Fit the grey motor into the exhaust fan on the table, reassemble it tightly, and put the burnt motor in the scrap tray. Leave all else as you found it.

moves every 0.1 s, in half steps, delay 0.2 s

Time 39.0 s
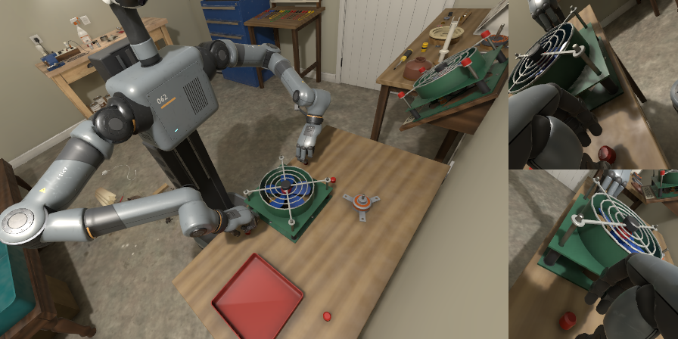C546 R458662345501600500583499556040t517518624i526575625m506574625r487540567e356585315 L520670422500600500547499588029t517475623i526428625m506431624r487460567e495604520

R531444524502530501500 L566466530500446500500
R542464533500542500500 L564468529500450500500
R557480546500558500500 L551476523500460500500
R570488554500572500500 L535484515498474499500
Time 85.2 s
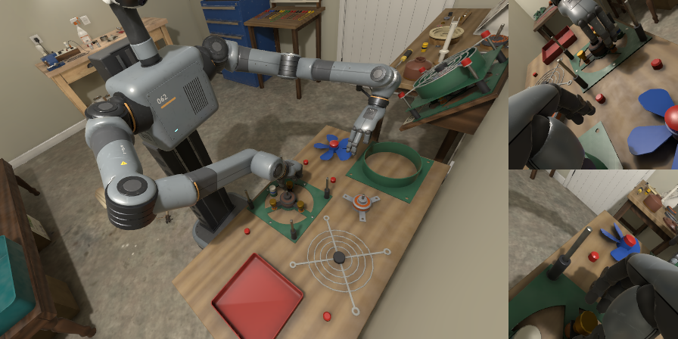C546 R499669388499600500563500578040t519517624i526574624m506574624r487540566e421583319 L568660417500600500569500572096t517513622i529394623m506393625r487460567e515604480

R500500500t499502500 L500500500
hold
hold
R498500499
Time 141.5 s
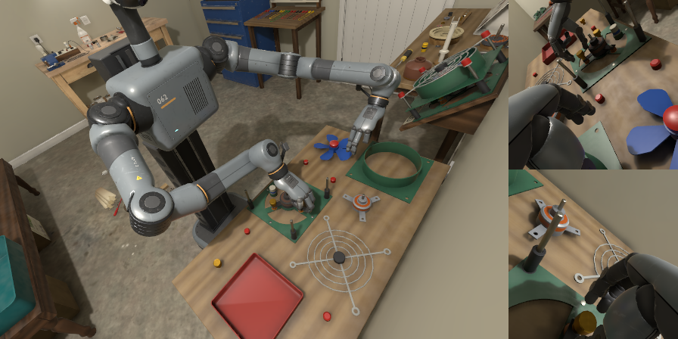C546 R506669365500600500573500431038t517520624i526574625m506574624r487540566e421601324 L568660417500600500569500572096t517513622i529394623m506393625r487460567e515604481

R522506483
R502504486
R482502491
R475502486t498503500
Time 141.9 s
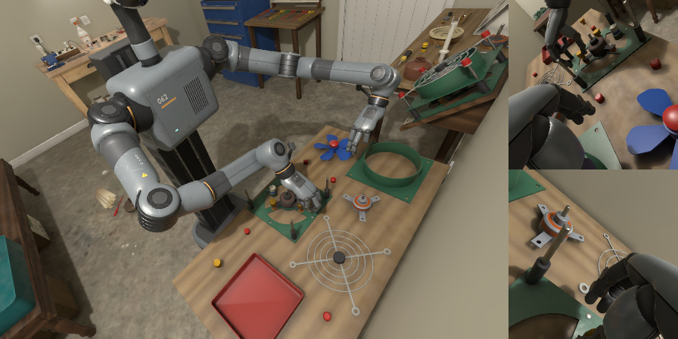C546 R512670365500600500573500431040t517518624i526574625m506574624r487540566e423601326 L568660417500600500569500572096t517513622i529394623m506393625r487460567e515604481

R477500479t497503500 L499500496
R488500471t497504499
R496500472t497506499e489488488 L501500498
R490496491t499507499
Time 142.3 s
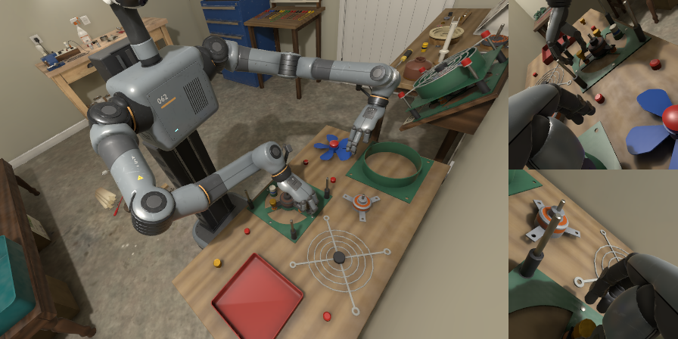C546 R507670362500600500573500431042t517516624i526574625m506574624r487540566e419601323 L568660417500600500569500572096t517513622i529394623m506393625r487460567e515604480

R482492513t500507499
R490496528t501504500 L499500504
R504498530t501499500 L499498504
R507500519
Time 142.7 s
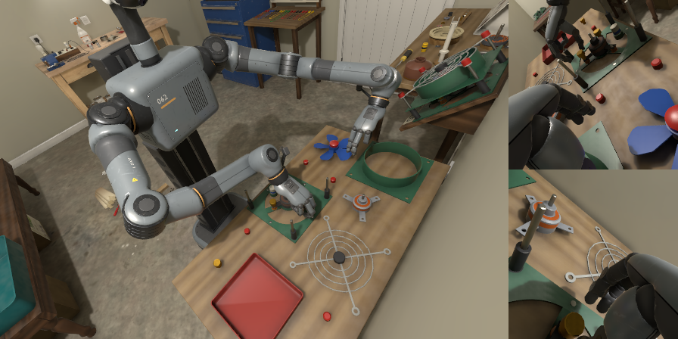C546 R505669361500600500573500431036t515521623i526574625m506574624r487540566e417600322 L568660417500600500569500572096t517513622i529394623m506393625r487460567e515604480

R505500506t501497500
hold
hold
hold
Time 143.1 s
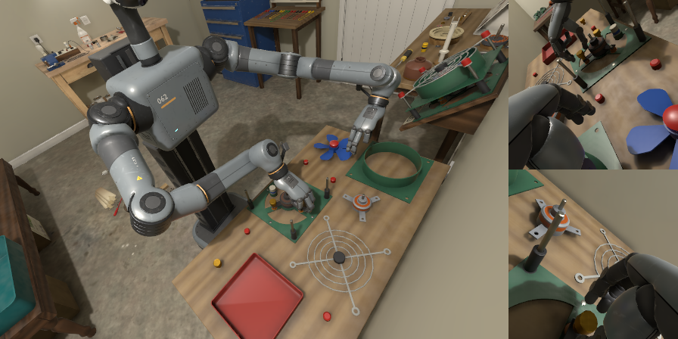C546 R506669365500600500573500431037t516520623i526574625m506574624r487540566e420601324 L568660417500600500569500572096t517513622i529394623m506393625r487460567e515604480

L500500500
hold
hold
hold
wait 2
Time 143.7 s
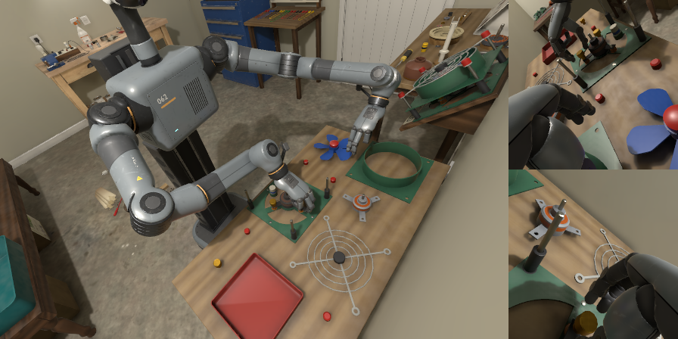C546 R506669365500600500573500431038t517519623i526574625m506574624r487540566e420601324 L568660417500600500569500572096t517513622i529394623m506393625r487460567e515604480

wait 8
R500504506500522500500t500501500i500498500m500499500
R502508509500548500500i500499500m500500501e532524534
R502506507500572500500t501508499i500496499m500497499r500500499e543534552
R501502502500588500500t502518496i499491498m500491497r500500497
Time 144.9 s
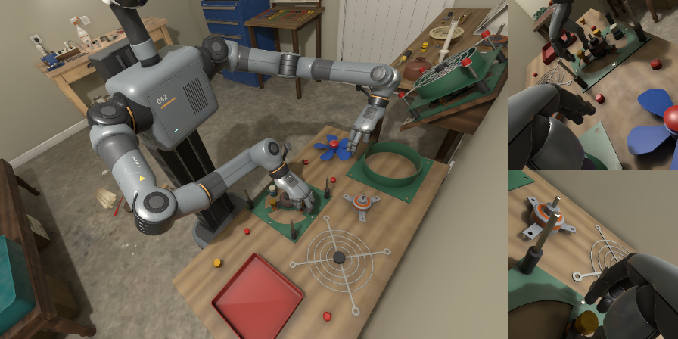C546 R506670365500600500559500419036t517521623i526573625m506574624r487540566e423604327 L568659417500600500569500572096t517513622i529394623m506393625r487460567e515604480

R499500502500580500500t503528492i499486497m500486495
R498500499498558499500i499488498r500500497e529520544
Ri499491498m500491497r500500497
R499500498499502502500t502519493i499490497m500490497r500500497
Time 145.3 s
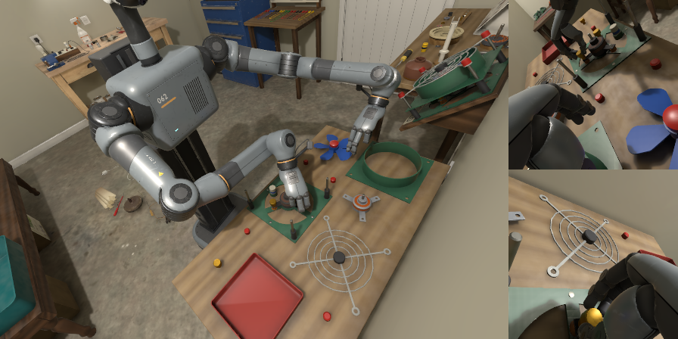C546 R507670366500600500507500400016t518533621i525565623m506567622r487540563e431612339 L568660417500600500569500572096t517513622i529394623m506393625r487460567e515604480

R499502498500492500500t502522492i499488497m500487497r500500497 L499498498
R499502498500486500500i499487496m500487496r500500497
R498504499500470500500t502523491m500487496
R498504499499450502500
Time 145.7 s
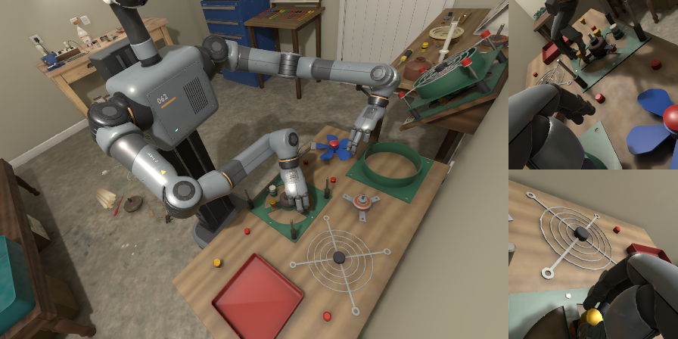C546 R507670366500600500510500400015t518533622i525564624m506566623r487540559e431611338 L568660417500600500569500572096t517513622i529394623m506393625r487460567e515604480

R496504499499424502500t502524491r500501499
R496504499500402500500e450452429
R498504499502390501500 L500500500
R498504499501390502500r500501499e443444439
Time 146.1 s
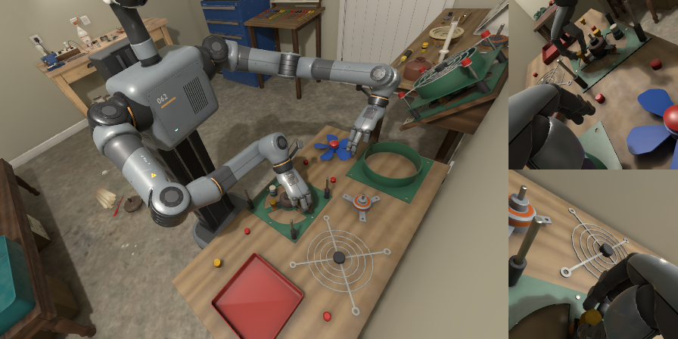C546 R506670366500600499551499414015t518533622i525564624m506565623r487541558e426607332 L568660417500600500569500572096t517513622i529394623m506393625r487460567e515604480

R496504499499390502500
R496504499500390500500e459438461
R496504501502390501500
R498504501502396501500e519410493
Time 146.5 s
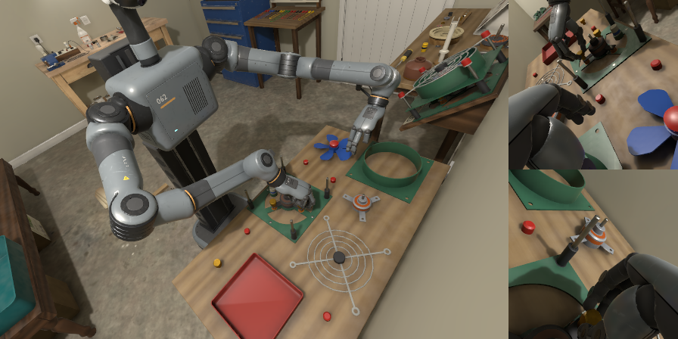C546 R505670366500600499599500489015t518533622i525563623m506565623r487542557e413591316 L568660417500600500569500572096t517513622i529394623m506393625r487460567e515604480

R499504502502418501500
R499504502502442501500
R498504506502452501500
R500504508502454499500
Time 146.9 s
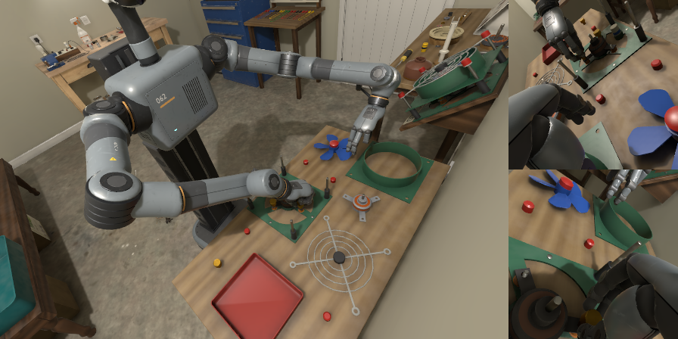C546 R505670366500600500587500549015t518532622i525563623m506565623r487542557e419572317 L568660417500600500569500572096t517513622i529394623m506393625r487460567e515603480

R503502505501456498500t502525490i499490497r500501500e602394607
R504500501498448499500e583442599
R504500501500438500500e552494559
R503500503499432502500e527528521
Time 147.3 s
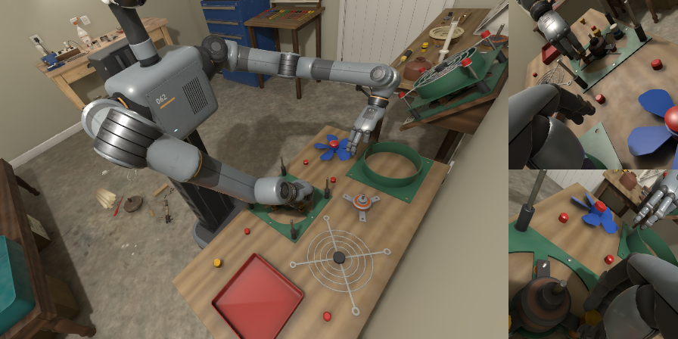C546 R505670365501600500569499572015t518532622i525562623m506564623r487542557e434554331 L568660417500600500569500572096t517513622i529394623m506393625r487460567e515604480

R501500502499420502500e525546514
R501500502501402502500e531564522
R501500502499392502500e533582524
R501502502499390502500e528592527
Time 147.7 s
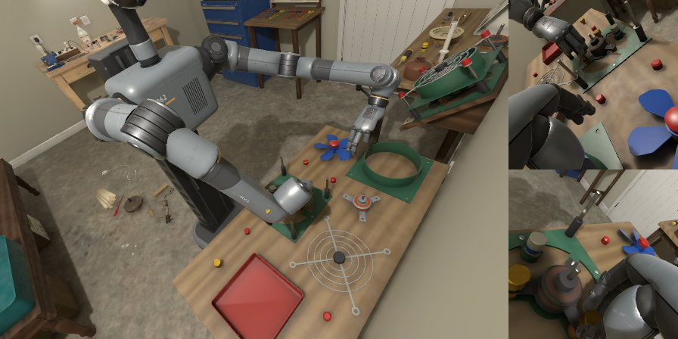C546 R505670365501600500510500600015t518532622i525562624m506564624r486543557e444560340 L568659417500600500569500572096t517513622i529394623m506393625r487460567e515604480

R501502502499406502500e522586531 Le498502499
R501502502499430502500t500524491i499492498m500490496e517564534
R499502504499462502500t500511497i500496499m500495498
R497500503502490501500t500499500i500499500m500499500e499518498 L500500500
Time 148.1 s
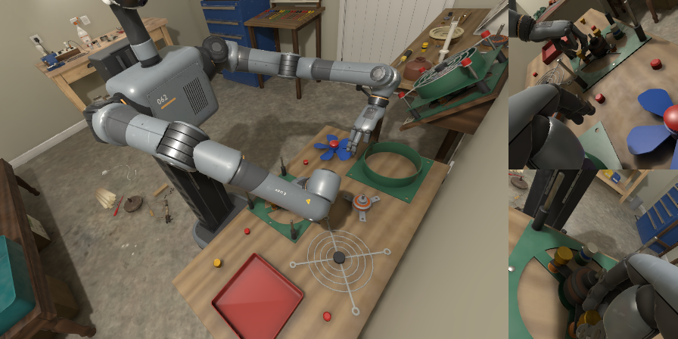C546 R506670364500600500449500586015t519532622i525563624m506564624r486543557e448574344 L568659417500600500569500572096t517513622i529394623m506393625r487460567e515604480

R497500503502506501500t500499500i500501500m500501500
R498498501500510500500t500499500i500502500m500502500 L499500498
R498498501500524500500t500499500i500502500m500503500
R498500501500542500500t500498500i500503500m500503500
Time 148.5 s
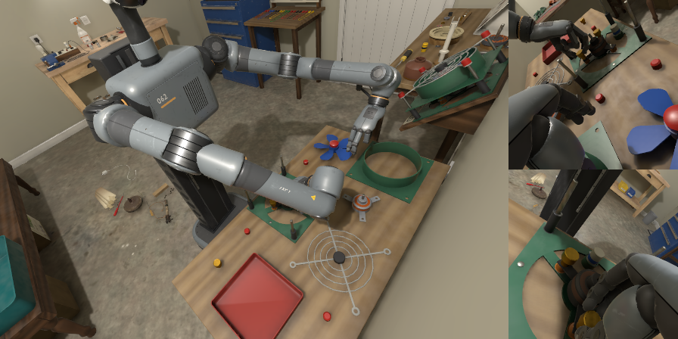C546 R505670364500600500445500583020t519529623i525564624m506566624r486543557e448578345 L568660417500600500569500573096t517513622i529394623m506393625r487460567e515604480

R498500501502566501500i500502500m500502500
R498500501502592501500t500499499
R498498501501606498500
R497498503501608498500t500499500e436454440
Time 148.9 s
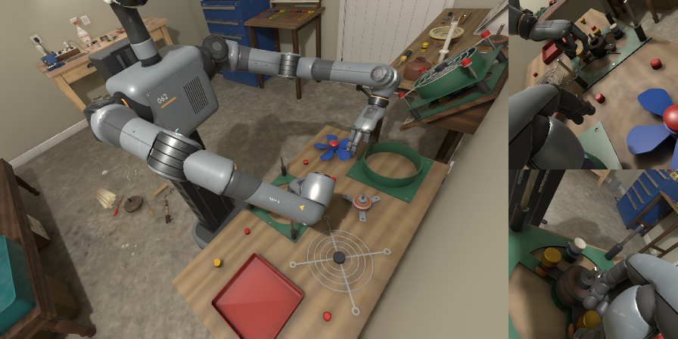C546 R505670365500600500482500598024t519527623i525567624m506568624r486543557e443574338 L568660417500600500569500573096t517513622i529394623m506393625r487460567e515604480

R499498504502608499500t499498501i500502500r500499505
R499500504501608498500m500501500
R501500504501608498500t499498501i500502501m500501501r500499505 L501500502
R501500502501606498500r500499505
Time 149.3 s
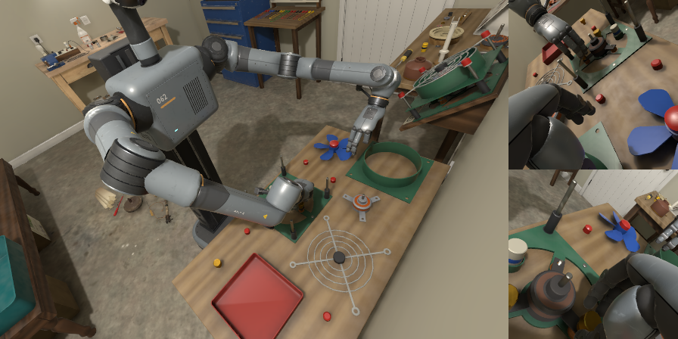C546 R505670365500600500560500580027t518525623i525568624m506568624r487542559e430566325 L568660417500600500569500572096t517513622i529394623m506393625r487460567e515604480

R501500502501608498500i500501500r500499505
R501500502500608500500
R502502501500608500500e534510525
R502502501498608499500
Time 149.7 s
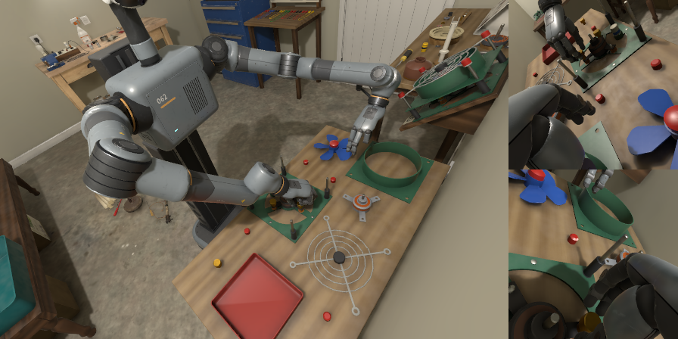C546 R506670366500600501599500510030t517523624i526569625m506570625r487540566e426563322 L568660417500600500569500572096t517513622i529394623m506393625r487460567e515604480

R502500501498608499500e551526540
R502500501498608501500
R502502501498608501500m500501500e554536551
R502502501500606500500
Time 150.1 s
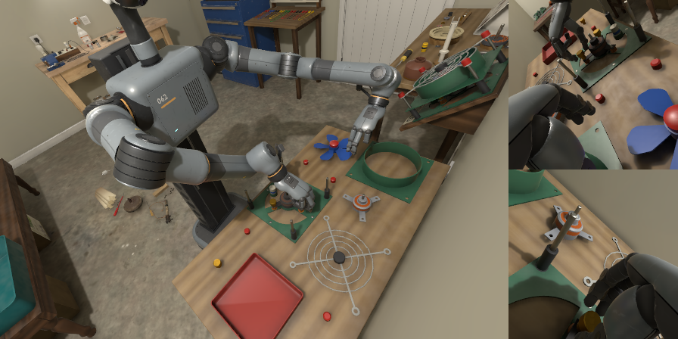C546 R506669366500600501567500426030t517524624i526570624m506570625r487540567e437568330 L568660417500600500569500572096t517513622i529394623m506393625r487460567e515604480

R501502502500592500500e537540546
R499502502499568502500t500501500m500498500
R500502500498538501500t500505500i500496500m500494500
R500502500498508499500
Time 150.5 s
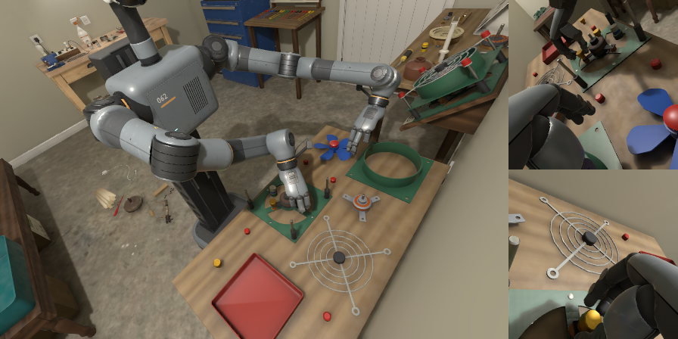C546 R507670366500600500506500400030t517524624i526570624m506570625r487540567e445576340 L568660417500600500569500572096t517513622i529394623m506393625r487460567e515604480

R500502500500492500500t500505500i500496500m500494500
R500502500500488500500t500504500i500496500m500500499
R499502502500476500500t500504500i500496500
R499502502500458500500t500507498i500498499m500495498
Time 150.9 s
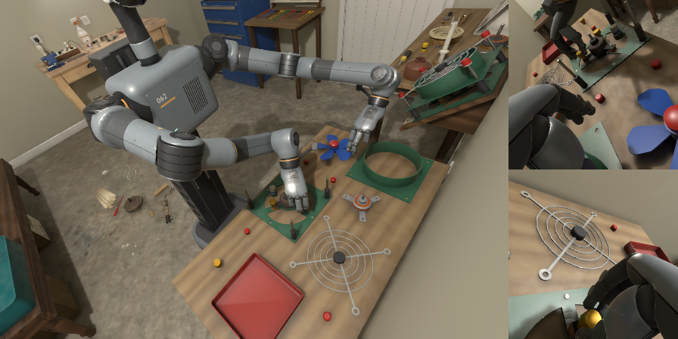C546 R506670365500600500506500400020t517529624i525565624m506566625r487540567e445577340 L568660417500600500569500572096t517513622i529394623m506393625r487460567e515604480

R499502502500432500500t501516495i499493498m500488497r500500497e479466471
R498500501500408500500t501520493i499491497m500486496
R498498501500394500500t501520493m500487495r500500497e457458454
R498500501500392500500t502523491i499491497m500486494r500500497
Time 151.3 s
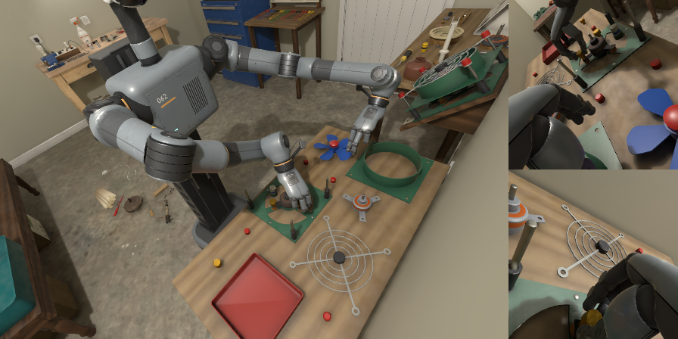C546 R506670366500600499553499415016t518531623i525563624m506565625r487541564e440571334 L568660417500600500569500572096t517513622i529394623m506393625r487460567e515604480

R498498501500392500500t502526489i499490496m500485493r500500497e448470456
R498498501500392500500t502527488i499489496m500484493r500500497
R498498499502390501500t502527489r500500497
R498498499502392501500
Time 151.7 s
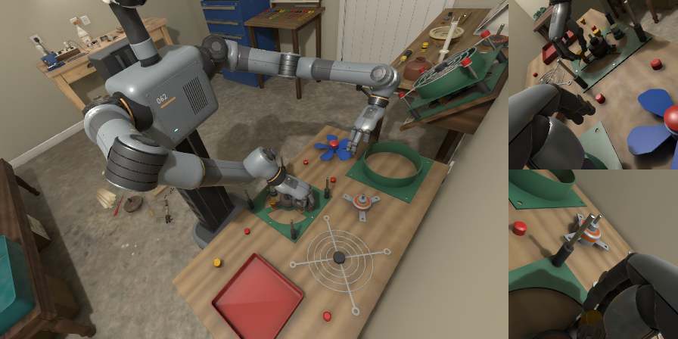C546 R506670366500600499596499472015t518532623i525562624m506565625r487541561e432565326 L568660417500600500569500572096t517513622i529394623m506393625r487460567e515604480

R498498499500392500500r500501497
R500498500500392500500
R501498498501392502500e525516516
R501498498501394502500r500501499
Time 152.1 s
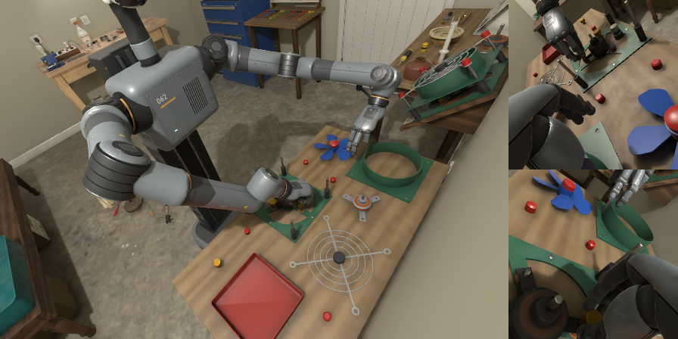C546 R505670366501600499580500560015t518532623i525562623m506564625r487541557e426564322 L568660417500600500569500572096t517513622i529394623m506393625r487460567e515604480

R502498501501428502500
R501498502502470501500
R501498502500494500500
Rt502526489i499490497r500501500
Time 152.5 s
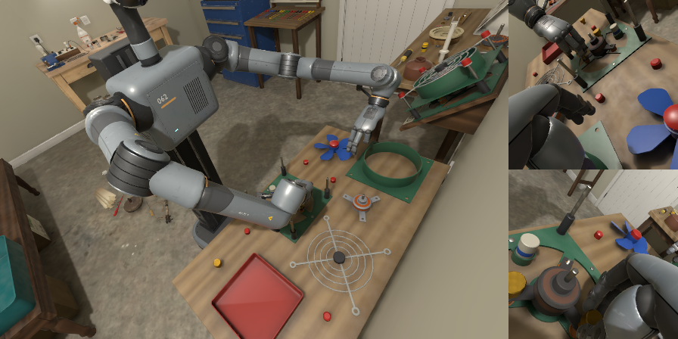C546 R505670365500600500536500593015t518532623i525562623m506564625r486542556e432568326 L569660417500600500569500572096t517513622i529394623m506393625r487460567e515604480

Rt501519493i500494498m500488495
R501498502500488500500 L500500500
R500498500500446500500t501521492i500493498m500487495
R502498501500408500500t501520493i500494498m500488495 L499500502
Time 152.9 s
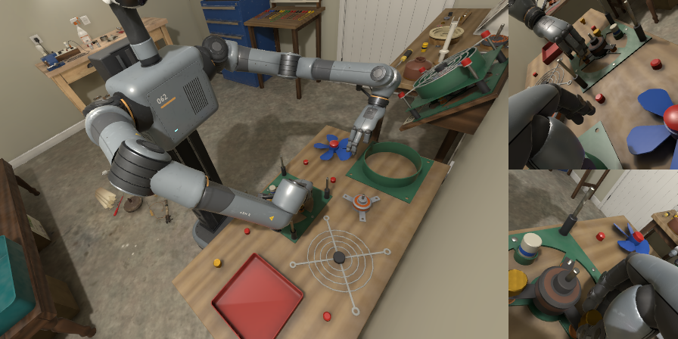C546 R505670365500600500533500595016t518531623i525562624m506564625r486543556e433568326 L568660417500600500569500572096t517513622i529394623m506393625r487460567e515604480

R502500501499394502500t501523491i499492497m500486494
R504498501498400501500t501526490i499491497m500485494e551556569
R501498502498420501500t501528488i499490496m500484493
R499498502499444502500t502527489
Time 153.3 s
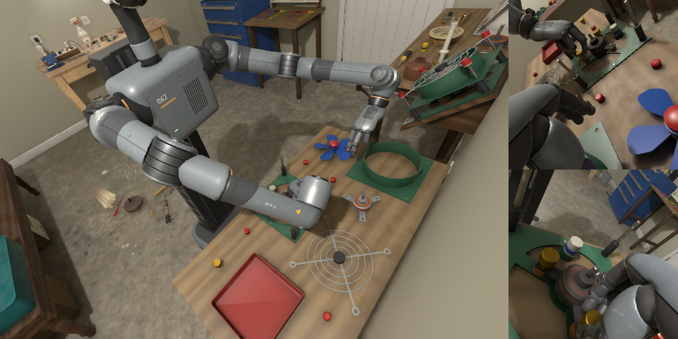C546 R505670365500600501461500592015t518531623i525562623m506564625r486543556e444578339 L568660417500600500569500572096t517513622i529394623m506393625r487460567e515604480

R499494502500472500500i499490497
R499486502
R499478502
R500480500t501519493i500494498m500487495
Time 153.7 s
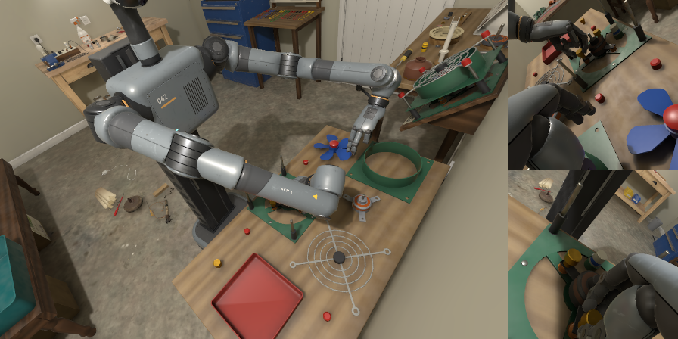C546 R505669365500600501439499579015t517532623i525562624m506565625r486543556e447582345 L568660417500600500569500572096t517513622i529394623m506393625r487460567e515604480

R500488500
Rt501522492i499492497m500486494
Rt502525490i499490497m500484493 L501500498
Rt502527489i499489496m500483492
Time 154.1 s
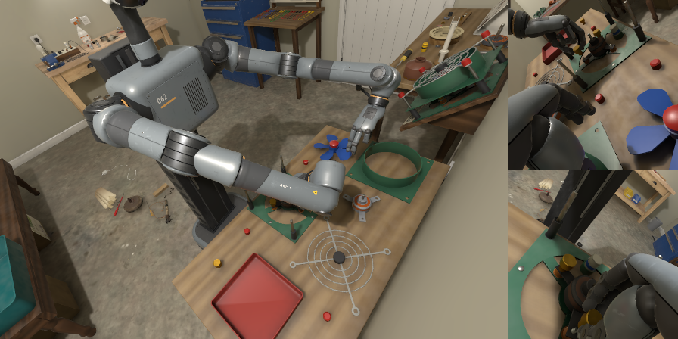C546 R505666365500600500439500579015t517532623i525562624m506565625r486543556e447579344 L568660417500600500569500572096t517513622i529394623m506393625r487460567e515604480

hold
hold
hold
R493482496 L480496490500510500500t500491502i500502501m500503500
R485466494500504500500 L460494480500524500500t500485502i499508501m500508500
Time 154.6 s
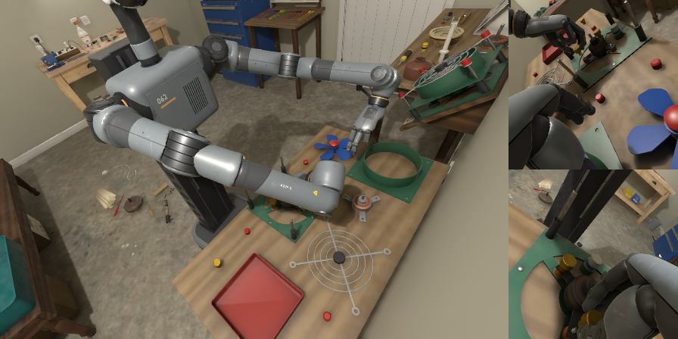C546 R505666365500600501439500579015t517532623i525562623m506565625r486543556e447579344 L568660417500600500569500572096t517513622i529394623m506393625r487460567e515604480

R469472485500522500500 L437490465500538500500t500483501i499511501m500512500
R449488475500542500500 L418488451500548500500t500488500i499512500m500512500
R430498463500556500500 L409488446502554501500t500489500i499511500m500512500e499504481
R417506455502562501500i500493498m500482492 L409486448502556501500t500487500i499512500m500512500
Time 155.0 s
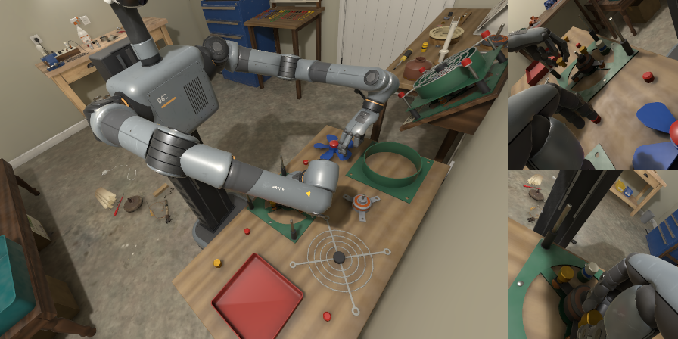C546 R499661362500600500453500588014t517532623i525560623m506565625r486543556e440569333 L555658410500600500586500551073t517495624i528406625m506405625r487460567e514606479

R409510455502568501500 L411486449500554500500t500484500i499512500m500512500e507494471
R405514455502572501500 L413488449500554500500i499511500m500512500e509484469
R403516455502572499500t502523491i500498500m500480491 L413486449500554500500t500498500i499512500m500512500e513472462
R403516455500572500500e354498457 L411486449499554502500t500499500i500505500m500507500e513464456
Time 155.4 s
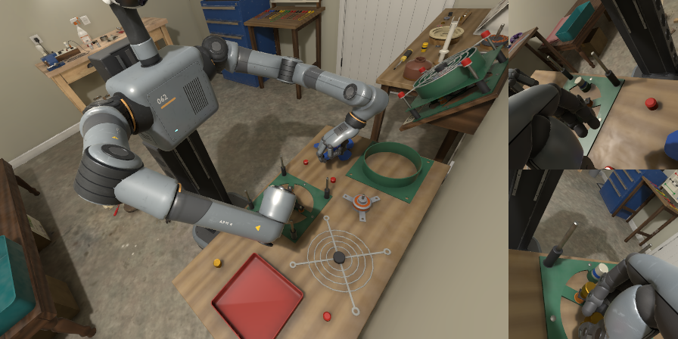C546 R482663353500600500496500600011t517534622i524556622m506566625r486543556e422563320 L538655400501600500599499516045t517481624i527419625m506418625r487460567e515606475

R405516453500572500500t502521492i500499500m500483492e348508472 L409486448499554502500t500498500i499505500m500505500e511464447
R408516452502572501500t501518493i500501500m500485493e353506490 L411488449500554500500m500503500e508458438
R415516456502564501500t501516494i500502500m500486494e372504504 L418494453500550500500t500496499i500504499m500503499e502466436
R423520463500554500500t500514495e392506512 L423504457499548502500t501485496i499509498m500509497r500500497e496472434
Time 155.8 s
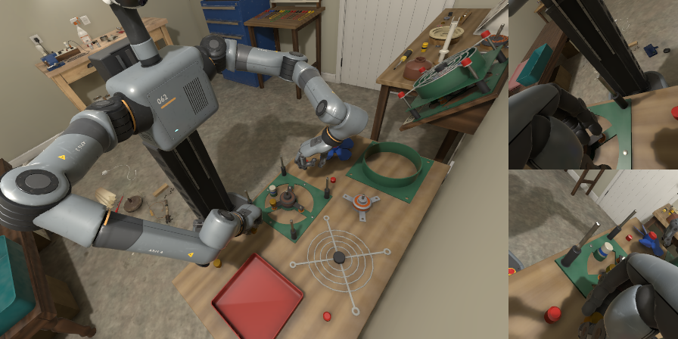C546 R459667341500600500556500583011t517534622i524557623m506567626r486543556e382562310 L515652387501600500595499469032t517477624i526429625m506429625r487460567e518596461

R445528474500538500500t500515495m500482492 L419512456499548502500t500500501i500501500m500501500r500499500e488480426
R468532482500524500500t501519493i500498500m500480491 L417516451500552500500t500504501i500498501m500498501r500500501e479478415
R484532489500512500500t501522491i500496499m500479490 L417526451500554500500e470486412
R493526496500504500500t501518493i500497499m500484493 L422530452500550500500e463486418
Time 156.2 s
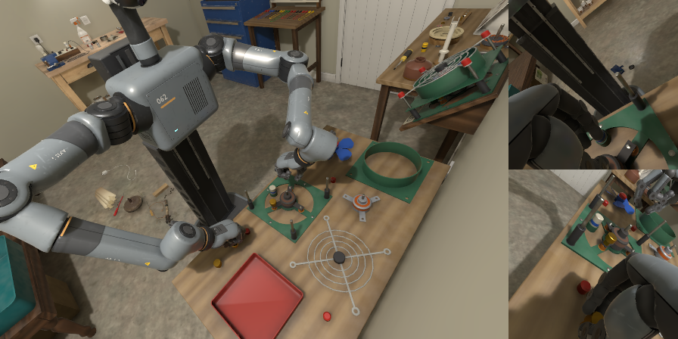C546 R446672336500600501578499562012t517534622i525559623m506567625r486543556e367563312 L499654379500600500580500439022t517472623i525433624m506433624r487459566e516592450

R498516499t500506498i500500499m500494498 L438528463500538500500i500499500e465492434
Rt500499500i500502500m500501500 L457522477500524500500e472502454
R502506501t500499500i500502500m500501500 L480514490498510501500
Rt500498500i500503501m500502500 L497506497498502501500
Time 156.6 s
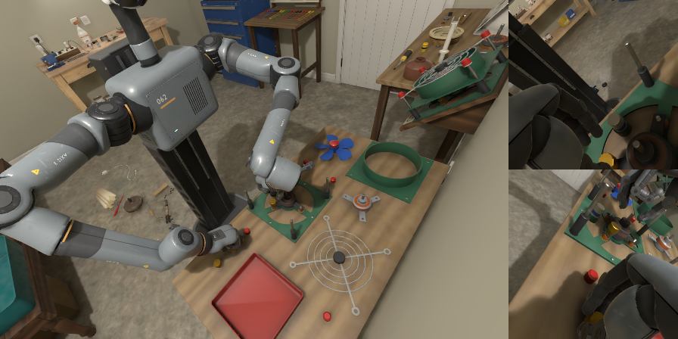C546 R445676335501600501580499560012t518534622i525558622m506567625r486543556e365566312 L484660370501600501555500416030t517476623i526430625m506430624r487460567e509589432

Rt500498500i500503501m500502500 L502502499500500500500
Rt499493500i501507501m500505500r500499502 L500498500
Rt499492501i501507501m500503500r500499505
Ri501506501m500500499r500499505
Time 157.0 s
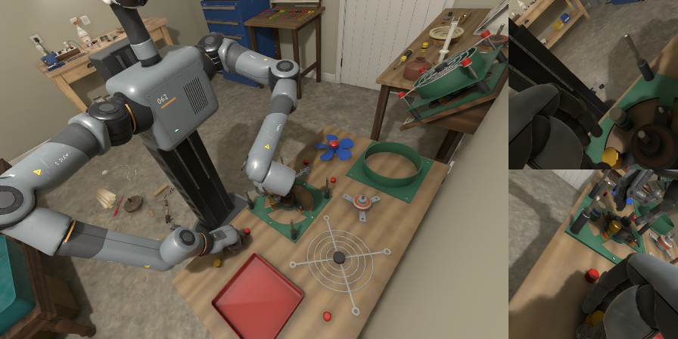C546 R445677335500600501580499560019t518531622i525562623m506570625r486543556e366566312 L483661369500600500553500415030t517476623i526430625m506430624r487460567e507590429

Ri500504501r500499505 L500500500
R500500500r500499505 Le497520503
Ri500502500r500499504 Le492546512
Ri500501500r500499503 Le488558513
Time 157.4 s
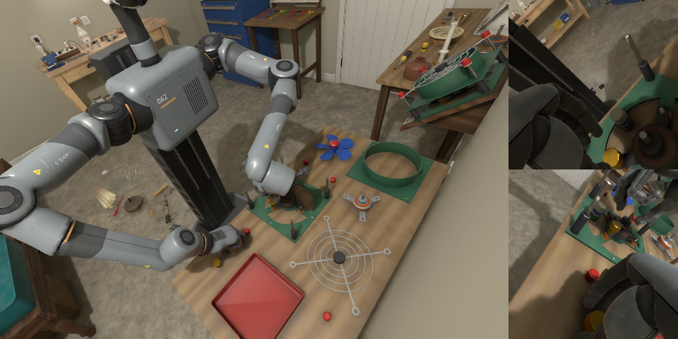C546 R445676335500600501580499560030t517523623i526569624m506571625r487542563e366566312 L482661369500600500553500415030t517476623i526430625m506430624r487460567e507590429

L502502501e484558512
L501502502e485548510
Le490524505
hold
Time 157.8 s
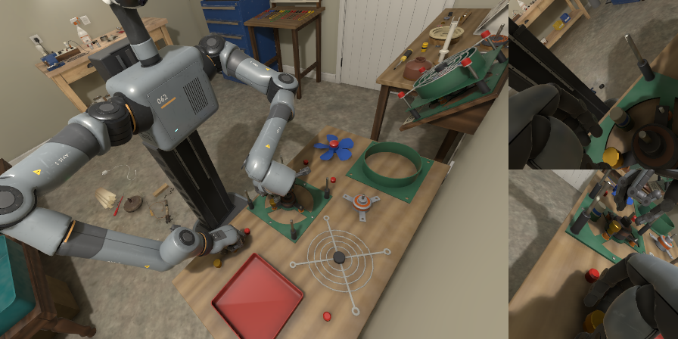C546 R445676335500600501580499560031t517523623i526570624m506571624r487540566e366566312 L482661369500600500553500415030t517476623i526430625m506430624r487460567e504603432

L500500500
hold
hold
R500498500 L499516502e502494499
R500496500 L499530504500502500500e505488497
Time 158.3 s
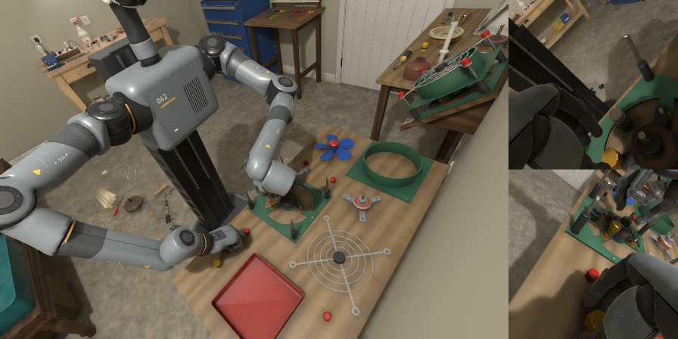C546 R445677335500600501580499560031t517523623i526570624m506571624r487540566e366566312 L482661369500600500553500415030t517476623i526430625m506430624r487460567e503604433

L499536504e504486495
R500494500 L499536502e502486492
R500480500 L499528502e502486492
R502464499 L501520502t500497500i500503500m500503500e502490494
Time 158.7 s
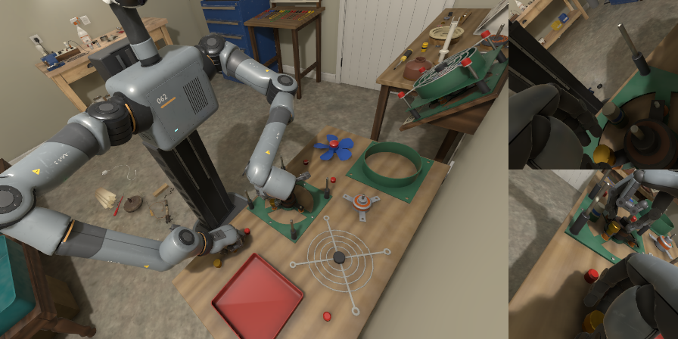C546 R445676335500600501580499560031t517523623i526570624m506571624r487540567e366566312 L482668370500600500552500415030t517476623i526430625m506430624r487460567e504602432

R507448490500506500500 L500510500t500492500i499509500m500508500e501492496
R512440481500512500500 L500504500t500496500i500503500m500502500e501492496
R520436468500522500500e473476513 L500502500t501483495i499508497m500508497r500500498e503486497
R526436460500530500500e475484514 L500502500500496500500t503469487i499514494m500514493r500500497e503488497
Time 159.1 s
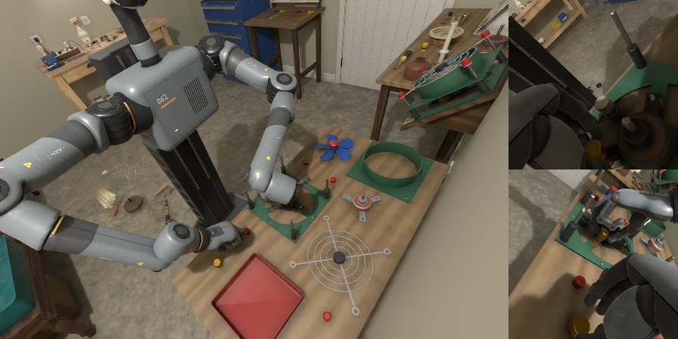C546 R446667333501600500582499557031t517523623i526570624m506571624r487540567e363562313 L482671370500600500552500415020t517472624i525435625m506434625r487460567e504600430

R531434451500532500500e480484511 L500500500500476500500t505460480i498520492m500519491r500500497e509498511
R532432449500532500500 L499500502500450500500m500519491r500500497
R534430449500534500500 L497500503500420500500t506462481i498520493m500520491r500500497
R533430451502534501500 L497500503500398500500r500500497
